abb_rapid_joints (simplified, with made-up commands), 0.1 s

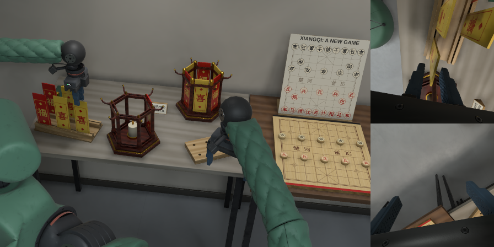R joints 150 79 -121 127 -65 106 -131, 498 -434 300, 0 0 -100, 0 100 0, 110. L joints 115 59 -101 122 106 -92 -12, 625 259 191, 0 0 -100, 96 27 0, 26. Torso joints 461. Base. Camera -432 -790 1256, 68 37 -63, 51 -86 4
T_ROB_R: MoveAbsJ [150.4,79.0,-121.2,127.2,-64.5,106.2,-131.3], v10, fine, tool0;
T_ROB_R: g_MoveTo 110.0;
T_ROB_L: MoveAbsJ [115.1,58.8,-101.2,122.2,106.0,-91.7,-12.1], v10, fine, tool0;
T_ROB_L: g_MoveTo 25.8;
Set_torso [460.9];
Set_base [0.0,0.0,0.0];

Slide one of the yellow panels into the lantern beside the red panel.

T_ROB_L: MoveAbsJ [115.0,58.8,-102.5,122.6,105.3,-90.5,-12.1], v100, fine, tool0;
